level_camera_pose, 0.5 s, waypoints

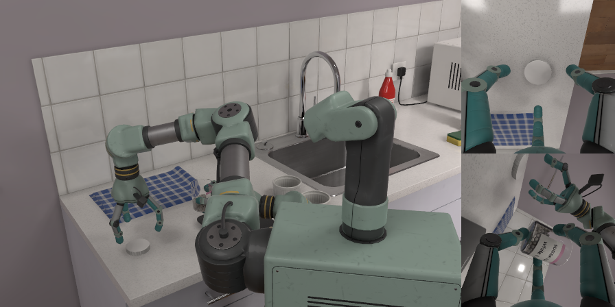R -91 619 1142, -97 -1 25, 1 -100 -1, 52, tips 0 -26 146, 32 18 146, -35 19 146. L -275 667 1102, 1 100 0, -49 0 -87, 101, tips 0 59 146, 50 -29 147, -51 -29 147. Camera 735, -2 39 92, 100 4 0
R477655535403499525501400499052t500500500i500500500m500500500 L431667525501600500451500413101t500500500i500500500m500500500

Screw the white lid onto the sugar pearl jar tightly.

R477655536403499525501400499037t500509497i486493496m514493497 L432674525500600500451500413090t500493500i496502500m504502500
